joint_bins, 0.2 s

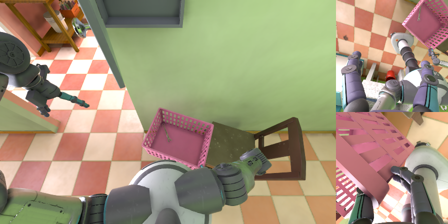R joints 23 59 62 107 -36 54 117, 103 -238 687, 44 6 -89, -88 -17 -45, 0, tips 0 -6 94, 8 4 96, -8 5 96. L joints 166 27 38 73 -32 -109 114, 284 212 1282, 0 0 -100, 0 -100 0, 83, tips 0 50 96, 8 -49 97, -8 -49 97. Torso joints 370. Camera 45 -14 1591, 48 -10 -87, -21 -98 0

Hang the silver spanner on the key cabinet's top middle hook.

113 129 128 125 117 141 152 0 128 128 128 128 128 128 128 128 128 128 128 128 128 128 128 128 255 128 128 128 128 128 128 128 128 128 128
